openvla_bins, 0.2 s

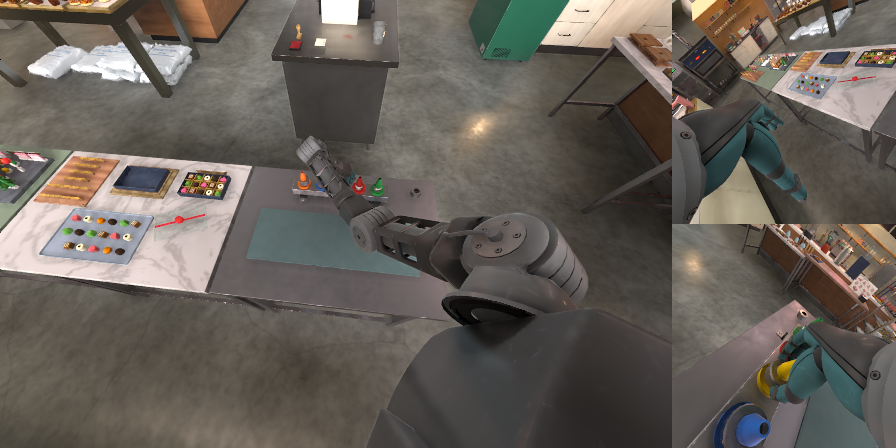R 20 -175 927, 0 46 89, 99 -10 5, 39, tips 16 18 124, 24 72 125, 6 72 126, -10 43 55. L -487 284 280, 0 47 88, 86 44 -24, 96, tips 15 12 123, 21 -106 124, 4 -106 125, -13 -107 122. Base. Head -60 62. Camera 818, 0 -47 -88

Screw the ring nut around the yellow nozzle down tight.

128 128 128 128 122 118 113 128 121 129 128 133 128 128 133 129 128 128 128 128 128 128 128 128 128 255 128 128 128 128 128 128 128 128 128 128 128 128 128 128 128 128 128
